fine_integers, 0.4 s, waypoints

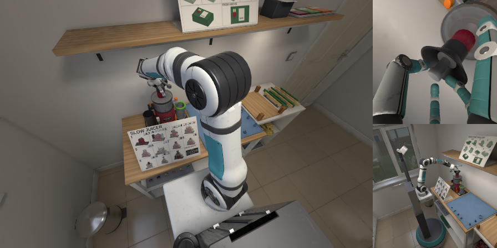R 732 86 412, 70 -24 -67, 31 95 -1, 42, tips 0 -29 146, 103 -34 137, 17 23 146, -17 24 146, -102 -33 138. Base. Head -20 52. Camera 13 162 856, 58 -21 -79, -34 -94 0
73214,8638,41208,3601,22822,-1802,4191,0,-2869,14556,10272,-3366,13747,1726,2342,14566,-1709,2354,14557,-10212,-3338,13831,0,0,0,-3485,9069

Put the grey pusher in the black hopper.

69980,9423,43873,3601,22824,-1803,4255,0,-2882,14617,11291,-3636,12920,1726,2330,14627,-1705,2397,14632,-11012,-3538,13131,2,-10,1,-3479,9070
